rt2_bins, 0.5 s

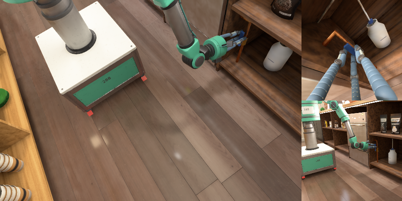R 585 676 326, 1 97 -23, 100 -2 -1, 28. Camera 1023 31 1113, -47 10 -88, 53 83 -18

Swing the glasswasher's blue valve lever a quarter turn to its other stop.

0 140 128 127 120 191 110 255
